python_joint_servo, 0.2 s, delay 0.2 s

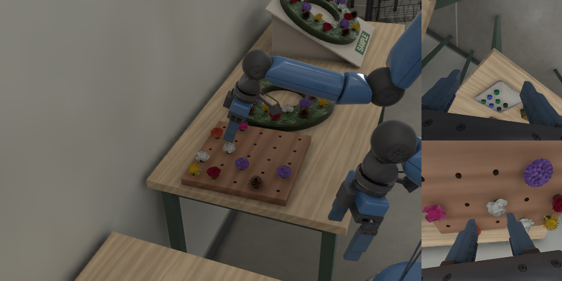R joints 10 22 87 -4 -89 9, 624 -328 833, 32 -12 -94, 34 94 -1, 46. L joints -14 1 127 -5 -110 12, 454 137 887, 30 0 -95, 0 100 0, 94. Torso joints 636. Base. Camera 716 800 1618, -2 -81 -58, -99 8 -7
right.servo_j([0.179, 0.377, 1.521, -0.063, -1.557, 0.161])
right.gripper.move(0.046)
left.servo_j([-0.252, 0.013, 2.208, -0.080, -1.925, 0.214])
left.gripper.move(0.094)
torso.move(0.636)
base.move(0.000, 0.000, 0.000)

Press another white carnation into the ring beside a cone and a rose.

right.servo_j([0.157, 0.399, 1.468, -0.068, -1.524, 0.185])
left.servo_j([-0.251, 0.013, 2.207, -0.078, -1.925, 0.214])
